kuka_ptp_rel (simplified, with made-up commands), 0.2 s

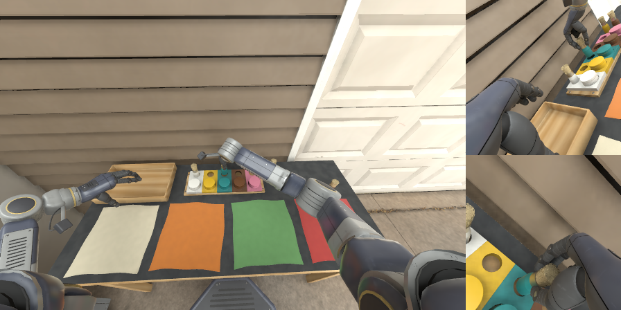R joints 6 58 -68 67 25 -69 49, 607 23 95, 0 0 -100, 99 14 0, 19, tips 14 29 124, 23 62 125, 6 62 125, -11 43 56, -22 42 51. L joints 96 43 -66 88 96 -77 -66, 442 387 153, 32 -27 -91, -69 58 -42, 96, tips 15 12 123, 21 -106 124, 4 -106 125, -13 -107 122, -28 -104 102. Torso joints 610. Base. Camera 114 -1 673, 70 -3 -72, -4 -100 0

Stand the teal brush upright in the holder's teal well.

R: PTP_REL {A1 -0.23, A2 -0.35, A3 -0.10, A4 -0.52, A5 -0.33, A6 0.58, A7 0.15}
R: GRIP(3.6)
